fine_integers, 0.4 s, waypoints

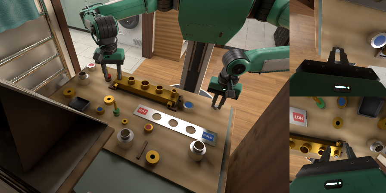R 542 -369 105, 1 1 -100, 22 -98 -1, 48. L 521 86 35, 1 1 -100, -17 -99 -1, 16. Camera 1075 -76 560, -69 -19 -70, -27 96 1
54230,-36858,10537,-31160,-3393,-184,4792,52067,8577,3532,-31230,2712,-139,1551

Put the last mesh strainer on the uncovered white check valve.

63676,-37454,7358,-26931,-15993,-269,4792,52122,8591,3430,-31236,2721,-139,831
